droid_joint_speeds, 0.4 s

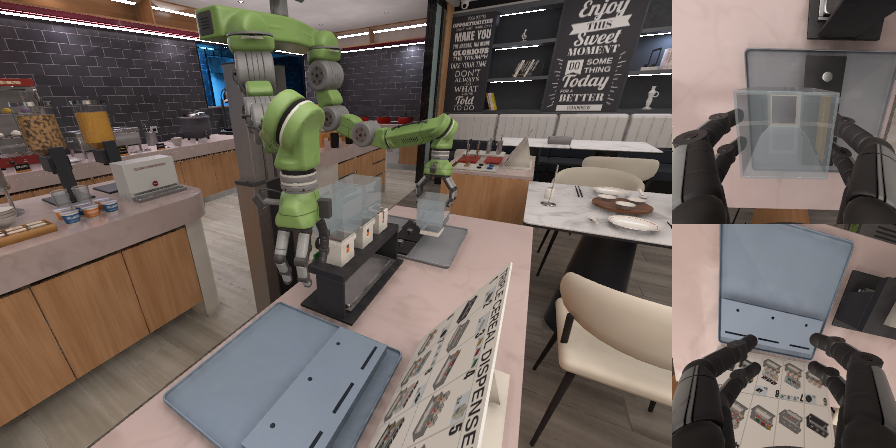R joints 40 45 29 27 136 125 -8, 542 -582 271, 0 0 -100, -24 97 0, 58, tips 19 -37 146, 18 37 147, -18 37 146, -18 -37 147. L joints -6 13 46 44 51 -126 51, 590 120 194, 1 -10 -99, -100 0 -1, 91, tips 18 55 148, 18 -52 147, -18 -52 147, -18 54 147. Torso joints 808. Base. Camera 851 -953 559, -50 77 -39, 85 53 -3

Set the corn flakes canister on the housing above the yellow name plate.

[0.00, 0.00, -0.01, 0.02, -0.01, 0.02, -0.01, 0.54, 0.000, 0.000, 0.000, 0.000, 0.000, 0.000, 0.000, 0.000, 0.000, 0.000, 0.000, 0.000, -0.34, -0.41, 0.81, -0.05, 0.39, -0.56, 0.76, 0.40, 0.000, -0.004, -0.002, 0.000, 0.007, -0.002, 0.000, 0.007, 0.000, 0.000, -0.007, -0.002, -0.001, 0.000, 0.000, 0.000]
